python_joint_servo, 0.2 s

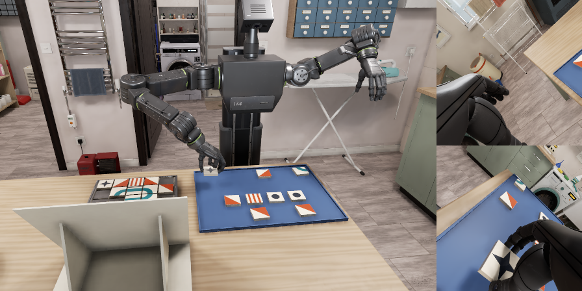R joints 92 67 -104 111 114 -55 -56, 432 -212 931, 0 -4 -100, 3 100 -4, 46, tips 13 10 105, 20 68 105, 5 68 105, -8 34 48, -18 34 44. L joints 9 112 17 124 100 -70 41, 417 323 1187, 0 0 -100, -100 -1 0, 81, tips 13 10 103, 18 -89 104, 3 -90 105, -11 -90 102, -24 -88 86. Torso joints 717. Base. Camera 1355 -296 1475, -89 11 -44, 12 99 0
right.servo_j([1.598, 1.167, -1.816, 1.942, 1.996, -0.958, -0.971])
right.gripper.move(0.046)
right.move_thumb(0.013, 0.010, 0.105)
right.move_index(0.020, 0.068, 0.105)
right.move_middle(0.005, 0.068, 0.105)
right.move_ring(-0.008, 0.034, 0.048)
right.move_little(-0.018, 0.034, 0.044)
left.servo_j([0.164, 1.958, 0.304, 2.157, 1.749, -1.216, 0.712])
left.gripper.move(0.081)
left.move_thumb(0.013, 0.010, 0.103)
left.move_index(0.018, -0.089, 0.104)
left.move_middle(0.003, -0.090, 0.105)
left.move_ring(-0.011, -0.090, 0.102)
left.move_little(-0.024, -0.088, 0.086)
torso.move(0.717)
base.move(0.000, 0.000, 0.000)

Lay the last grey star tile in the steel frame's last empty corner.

right.servo_j([1.590, 1.325, -1.794, 1.888, 2.027, -1.107, -1.166])
right.gripper.move(0.031)
right.move_thumb(0.014, 0.023, 0.103)
right.move_index(0.019, 0.062, 0.105)
right.move_middle(0.005, 0.062, 0.104)
right.move_ring(-0.008, 0.035, 0.047)
right.move_little(-0.018, 0.035, 0.043)
left.servo_j([0.163, 1.959, 0.304, 2.157, 1.748, -1.216, 0.712])
